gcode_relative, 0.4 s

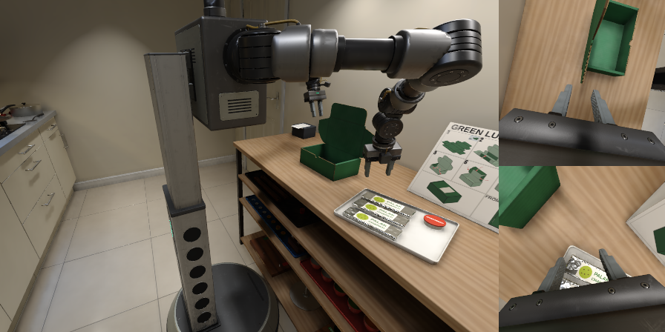R 562 -268 99, 25 14 -96, 82 -55 14, 63. L 655 198 219, 0 -38 -93, -100 0 0, 36. Base. Camera -210 -781 499, 39 82 -42, 90 -43 -1

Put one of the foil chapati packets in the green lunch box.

T1 G91 G1 X-9.6 Y-40.1 Z-9.4 A-5.5 B6.7 C24.2 S62.8
T2 G91 G1 X0.3 Y0.6 Z0.0 A0.0 B0.0 C0.0 S35.9
